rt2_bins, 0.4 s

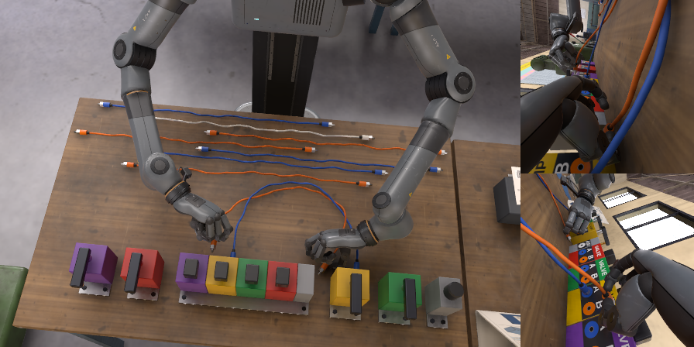R 649 -121 87, 68 27 -68, 15 86 49, 2, tips 16 32 107, 25 56 109, 6 45 63, -14 44 56. L 654 148 9, 63 -28 -72, 20 96 -19, 21, tips 17 -21 108, 26 -73 109, 6 -44 74, -13 -40 66. Base. Camera 992 -3 1234, -43 -2 -90, -10 99 2

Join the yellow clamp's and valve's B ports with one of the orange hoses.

0 128 128 128 128 128 128 254 128 128 128 128 128 128 128 128 128 128 128 128 132 131 126 123 131 131 226 128 126 128 127 132 129 128 128 129 128 128 129 128 128 128
